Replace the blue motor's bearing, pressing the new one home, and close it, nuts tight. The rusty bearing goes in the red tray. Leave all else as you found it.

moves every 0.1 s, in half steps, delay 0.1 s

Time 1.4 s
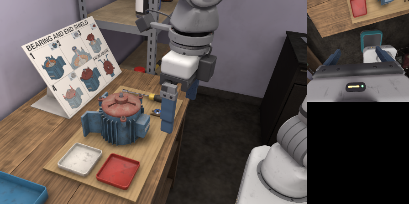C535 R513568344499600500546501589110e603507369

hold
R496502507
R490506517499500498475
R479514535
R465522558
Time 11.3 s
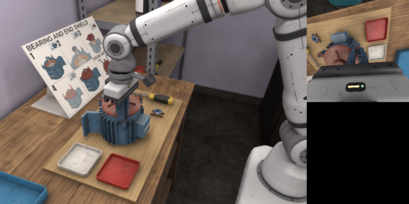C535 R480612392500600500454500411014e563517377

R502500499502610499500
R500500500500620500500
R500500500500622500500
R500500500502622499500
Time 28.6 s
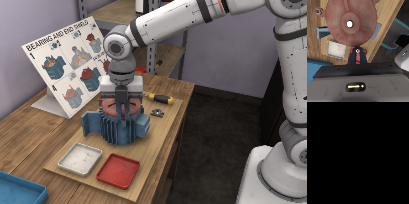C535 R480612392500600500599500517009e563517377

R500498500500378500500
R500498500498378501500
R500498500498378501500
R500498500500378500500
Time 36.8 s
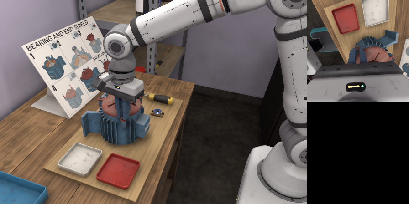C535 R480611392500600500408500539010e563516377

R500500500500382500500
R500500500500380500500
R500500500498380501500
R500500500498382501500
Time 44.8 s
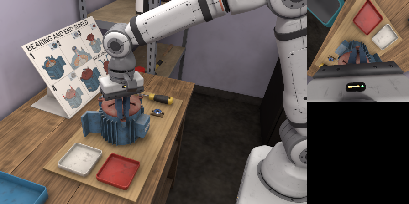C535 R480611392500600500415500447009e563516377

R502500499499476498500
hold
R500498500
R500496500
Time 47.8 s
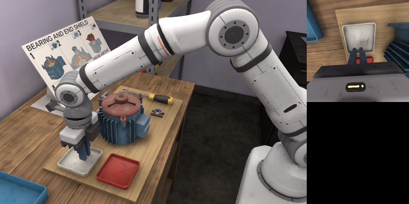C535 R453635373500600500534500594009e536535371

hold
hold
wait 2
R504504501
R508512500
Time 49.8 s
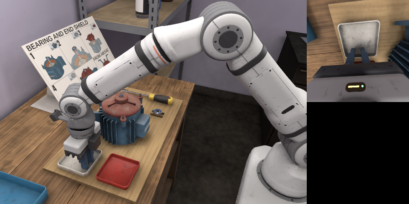C535 R454643373500600500534500594019e534537371

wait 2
R500486500
R501468502500504500495
R500440506500524500500
R500418515502548499500
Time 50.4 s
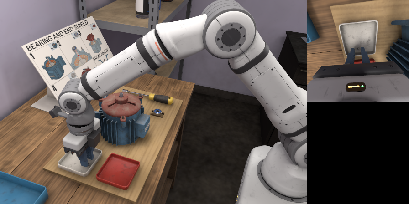C535 R454639373500600500536500593019e535536371

R502402529502576499500
R504398543500594500500
R504402557500604500500
R503410570502606499500
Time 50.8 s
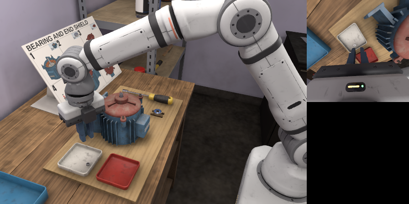C535 R455619380500600500581500559014e541530373

R505422582502604499500
R505432590500604500500
R506446600500604500500
R506460602502604499500
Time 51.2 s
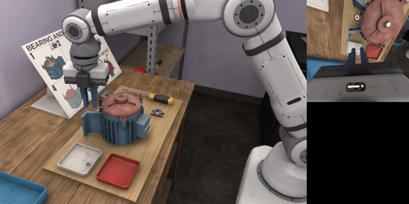C535 R456603398500600500599500487014e545528380

R508488593502598499500
R506512577502588499500
R504528549502558499500
R502530522502528499500
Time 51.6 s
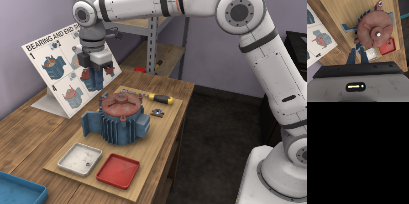C535 R457601416500600500569500428014e545529388

R501518504
hold
hold
hold
hold
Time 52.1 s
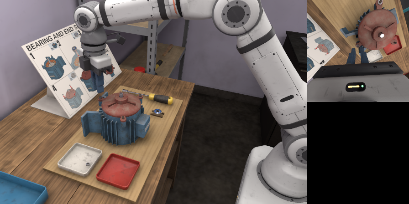C535 R458605417500600500565500424014e544530389

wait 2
R500504500
R500512500
R502522499
R502530499
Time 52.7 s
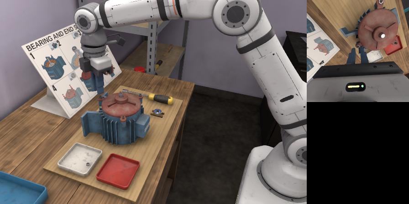C535 R457606417500600501565500424014e544530389

R502530501
R503526503
R505518503
R502508501
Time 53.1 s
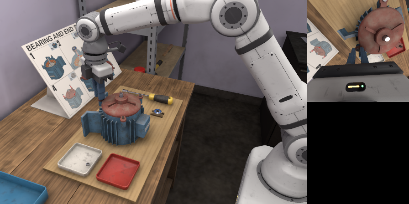C535 R458612418500600500565500424014e543531389

R502502501
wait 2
R502500499
R502498499500500500500
R500496500
hold
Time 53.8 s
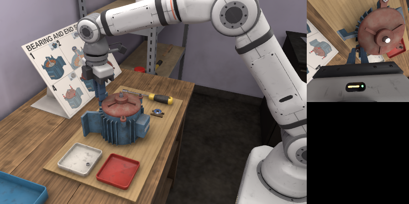C535 R458612418500600500565500424014e543531390

hold
R500500500500500500486
hold
hold
hold
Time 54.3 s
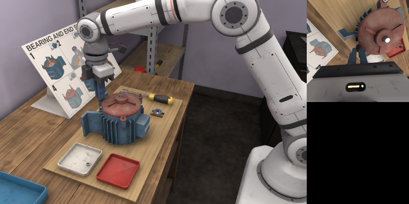C535 R458612418500600500565500424010e543531390

hold
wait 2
R500500500500472500500
R500500500498440501500
R500500500498410501500
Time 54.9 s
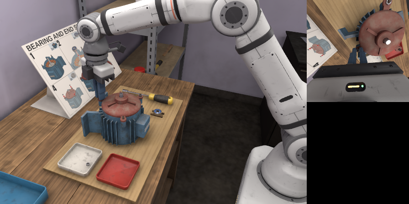C535 R458612418500600500574500433009e543531390

R500500500498394501500
R500500500500384500500
R500500500500382500500
R500500500500382500500
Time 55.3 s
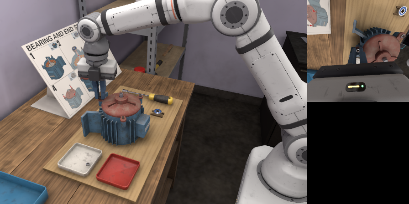C535 R458612418500600500600500503009e543531390

R500500500498382501500
R500500500498380501500
R500500500498380501500
R500500500500382500500
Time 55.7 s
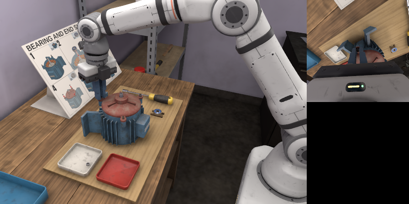C535 R458612418500600500563500578009e544531390

R500500500500382500500
R500500500500380500500
R500500500498380501500
R500500500498382501500
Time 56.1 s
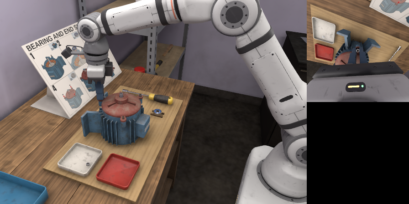C535 R458612418500600500482500598009e544531390

R500500500500382500500
R500500500500382500500
R500500500498382501500
R500500500498382501500
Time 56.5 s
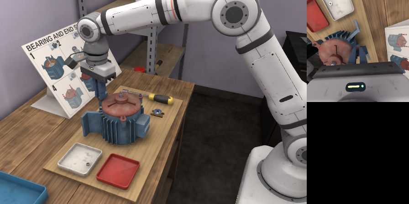C535 R458612418500600500414500551009e543531390

R500500500498380501500
R500500500500380500500
R500500500500382500500
R500500500498382501500
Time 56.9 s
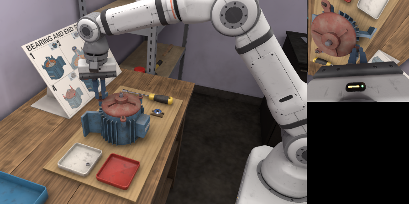C535 R458612418500600500405500468009e543531390

R500500500498386501500
R500500500498414501500
R500500500500448500510
R500500500500476500505
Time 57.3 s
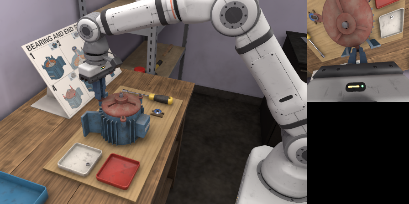C535 R458612418500600500448500415009e543531390

hold
hold
R502498499500504500500
R500498500500530500500
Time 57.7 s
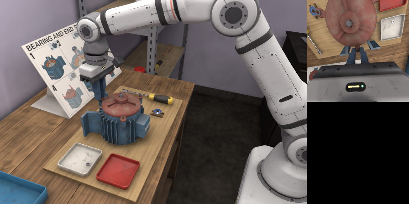C535 R458612418500600500453500412014e543531390

R500498500500560500500
R500500500502590499500
R500500500502610499500
R500500500502620499500
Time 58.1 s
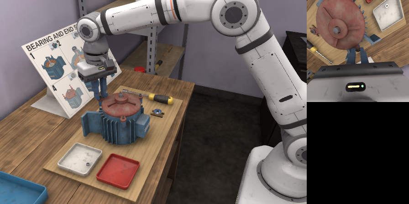C535 R458612418500600500417500444014e543531390

R500500500502622499500
R502500499502622499500
R502500499500622500500
R500500500500622500500
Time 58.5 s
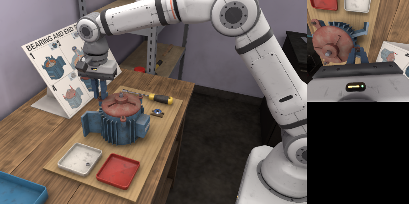C535 R458612418500600500404500528014e543531390

R500500500502622499500
R500500500502622499500
R500498500502622499500
R500498500502622499500
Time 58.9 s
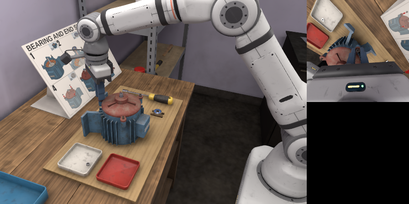C535 R458612418500600500460500592014e543531390

R500500500502622499500
R502500499500622500500
R502500499500622500500
R500500500500622500500
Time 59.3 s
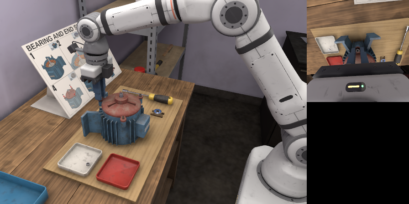C535 R458612418500600500545500589014e543531390

R500500500502622499500
R500500500502622499500
R500500500502622499500
R500500500500622500500
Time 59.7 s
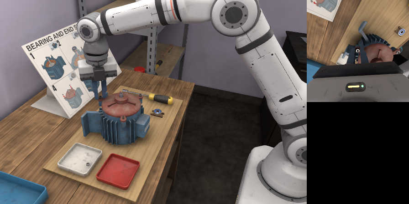C535 R458612418500600500598500522014e543531390

R500500500500622500500
R500498500502622499500
R500498500502616499500
R500500500502586499500
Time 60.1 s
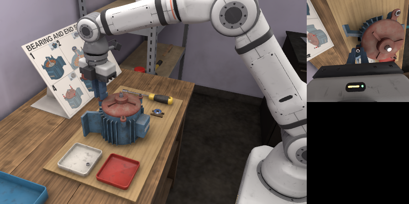C535 R458612418501600500579500439014e543531390

R502500499500552500486
R500500500500524500500
R500498500501510502500
R500500500
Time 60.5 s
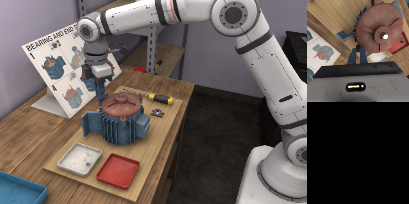C535 R458612418500600500554499416010e543531390

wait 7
R500502500
hold
hold
R500502500500470500500
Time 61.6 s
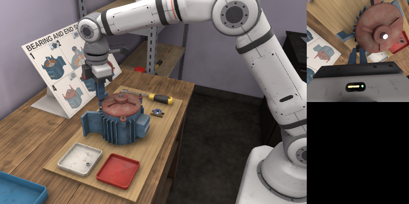C535 R458612418500600500553500415009e544531390

R500502500500438500500
R500502500500408500500
R500502500499390498500
R500502500498380499500
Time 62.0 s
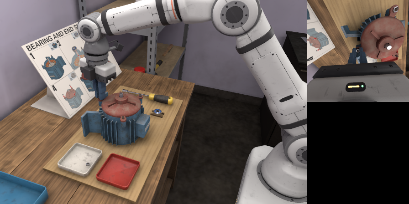C535 R458612418500600500587500450009e544531390

R500502500498376501500
R500502500498376501500
R500502500500378500500
R500502500500378500500
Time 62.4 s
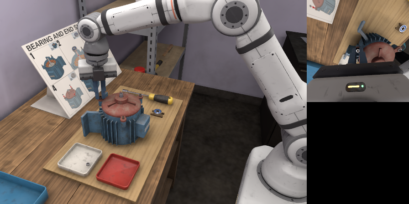C535 R458612418500600500593500535009e543531390

R500502500498378501500
R500502500498378499500
R500502500499378498500
R500502500500378500500
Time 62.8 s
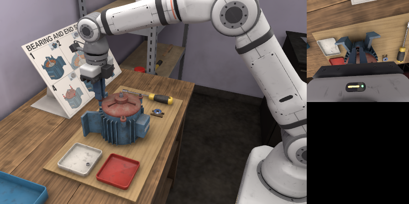C535 R458612418500600500532500595009e543531390

R500502500498378501500
R500502500498378501500
R500502500498378501500
R500502500500378500500
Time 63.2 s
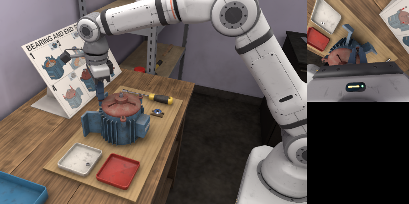C535 R458612418500600500448500585009e543531390

R500502500500378500500
R500502500498378501500
R501502502498378501500
R501502502498378501500
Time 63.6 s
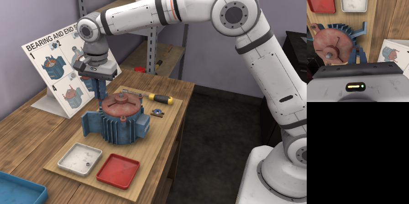C535 R458612418500600500401500514009e543531390

R500502500498378501500
R500502500498378501500
R500502500500384500500
R500502500500412500500
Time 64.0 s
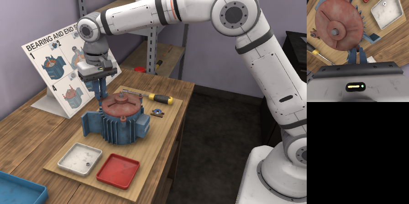C535 R458612418500600500426500433009e543531390

R500502500500446500510
R500502500498474501505
hold
R501500502500500500500
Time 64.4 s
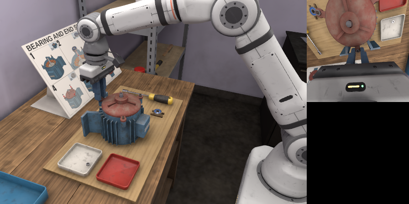C535 R458612418500600500454500411019e543531390

R500498500
hold
R500500500500506500500
R500500500500530500500
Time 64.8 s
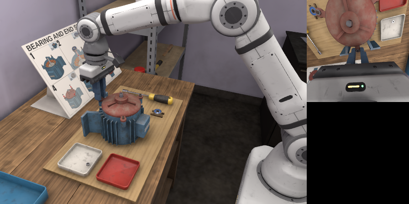C535 R458612418500600500453500411014e543531390

R500500500500560500500
R500498500502590499500
R500498500502610499500
R500500500502618499500
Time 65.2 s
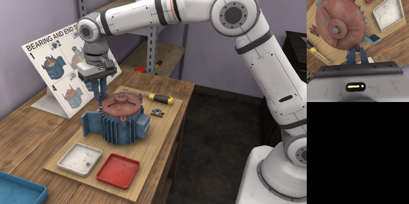C535 R458612418500600500417500444014e543531390

R500500500502622499500
R500500500502622499500
R500498500502622499500
R500500500502622499500
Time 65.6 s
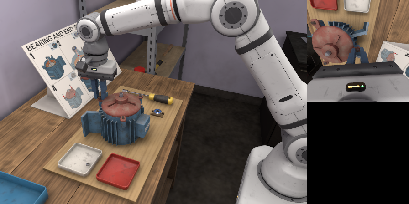C535 R458612418500600500404500527014e543531390

R500500500502622499500
R502500499500622500500
R502498499500622500500
R500498500502622499500
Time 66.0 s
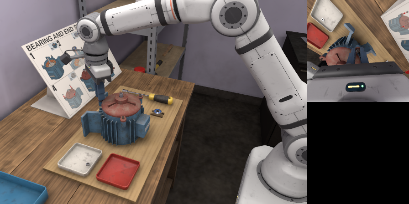C535 R458612418500600500460500592014e543531390

R500500500502622499500
R500500500502622499500
R500500500500622500500
R500500500500622500500
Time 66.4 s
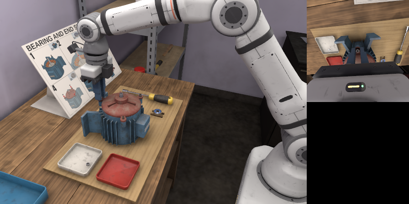C535 R458612418500600500545500589014e543531390

R500500500502622499500
R502498499502622499500
R499500498502622499500
R500500500500622500500
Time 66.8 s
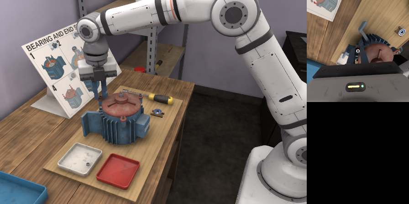C535 R458612418500600500598500522014e543531390

R500500500500622500500
R502498501502622499500
R500498500502616499500
R500500500502586499500
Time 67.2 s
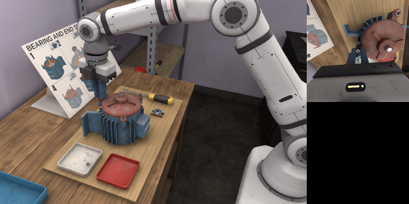C535 R458612418500600500579500439014e543531390

R500500500500552500486
R500500500500524500500
R500500500501510502500
hold
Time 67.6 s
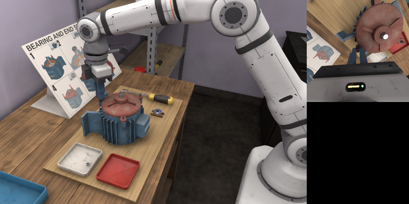C535 R458612418500600500554500416010e543531390

R500500500500500500500
hold
hold
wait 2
R500500500500470500500
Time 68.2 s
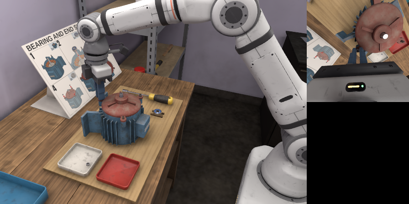C535 R458612418500600500553500415009e543531390

R500500500500438500500
R500500500500408500500
R500500500498390501500
R500498500498380501500
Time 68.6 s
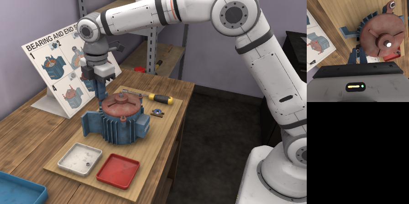C535 R458612418500600500582500442009e543531390

R500498500498378501500
R500498500498378501500
R500498500498378501500
R500498500500378500500
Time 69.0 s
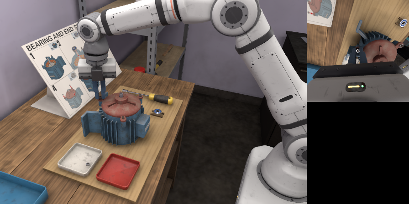C535 R458612418500600500597500525009e543531390

R500500500500378500500
R500500500498378501500
R500498500498378501500
R500498500498378501500
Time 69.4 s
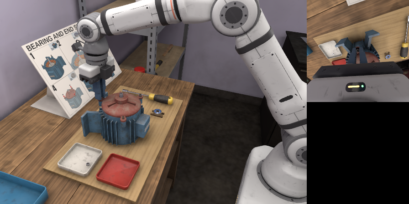C535 R458612418500600500542500591009e543531390

R500498500500378500500
R500500500500378500500
R500500500498378501500
R500500500498378501500
